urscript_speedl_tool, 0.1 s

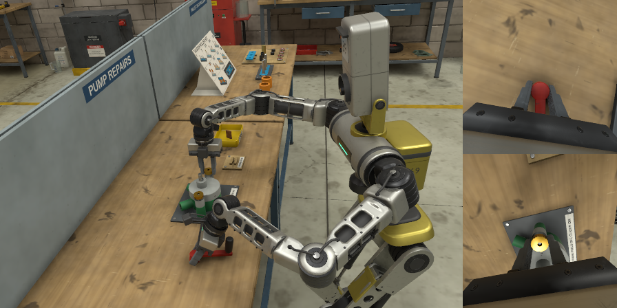R -144 778 1194, 0 100 0, 98 0 -19, 31. L -176 858 856, -53 85 0, 4 3 100, 31. Base. Camera 1725, -4 51 86, 100 8 0

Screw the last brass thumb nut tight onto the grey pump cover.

speedl(in_tool([-0.002, -0.003, 0.001, 0.01, 0.01, 0.42]), a=5) # right
rq_move(149) # right
speedl(in_tool([0.000, 0.000, 0.000, 0.00, 0.00, 0.00]), a=5) # left
rq_move(207) # left
set_base([0.000, 0.000, 0.00])
